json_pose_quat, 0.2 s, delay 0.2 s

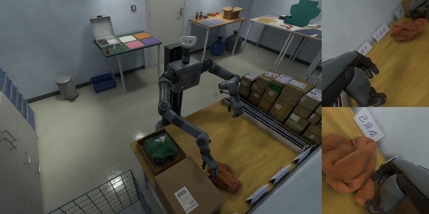R 778 -338 63, 8 -24 -97, 99 13 5, 47, tips 17 15 123, 26 79 125, 6 79 124, -15 78 121. L 571 67 213, 0 0 -100, -98 21 0, 47, tips 17 -15 123, 26 -78 125, 6 -79 124, -15 -79 121. Base. Camera 1048 -860 1103, -63 38 -68, 52 85 0
{"right": {"position": [0.778, -0.338, 0.063], "rotation": [0.112, 0.655, 0.744, -0.064], "gripper": 0.047, "thumb": [0.017, 0.015, 0.123], "index": [0.026, 0.079, 0.125], "middle": [0.006, 0.079, 0.124], "ring": [-0.015, 0.078, 0.121]}, "left": {"position": [0.571, 0.067, 0.213], "rotation": [0.003, -0.628, 0.778, 0.001], "gripper": 0.047, "thumb": [0.017, -0.015, 0.123], "index": [0.026, -0.078, 0.125], "middle": [0.006, -0.079, 0.124], "ring": [-0.015, -0.079, 0.121]}, "base": [0.000, 0.000, 0.000]}

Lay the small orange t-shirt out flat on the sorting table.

{"right": {"position": [0.779, -0.340, 0.061], "index": [0.026, 0.078, 0.125], "ring": [-0.016, 0.078, 0.121]}, "left": {"position": [0.571, 0.067, 0.214], "ring": [-0.016, -0.079, 0.121]}}
